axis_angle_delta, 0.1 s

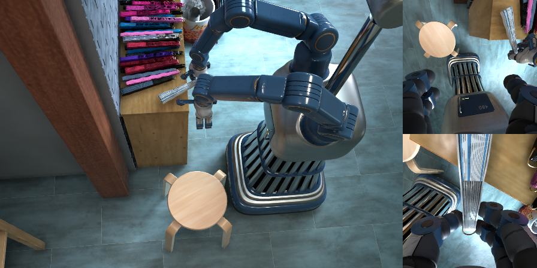R 448 -218 781, -1 2 -100, 42 -91 -2, 14, tips 0 -19 115, 15 18 118, -15 17 117. L 468 56 1041, 0 -16 -99, 4 -99 16, 94, tips 0 59 116, 15 -57 118, -15 -57 118. Camera 578 726 2392, -7 -39 -92, -100 8 4

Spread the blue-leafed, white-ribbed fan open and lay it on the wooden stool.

right position: -0.6 2.1 3.5; rotation: 0.87 0.44 -0.22 7.0; gripper: 0.0; thumb: 0.0 1.7 -1.1; index: 0.0 -1.7 -1.0; middle: 0.0 -1.4 -0.9
left position: 1.8 0.8 -1.5; rotation: -0.97 -0.01 0.24 8.4; gripper: 7.4; thumb: 0.0 -1.1 0.0; index: 0.0 1.1 0.0; middle: 0.0 1.1 0.0
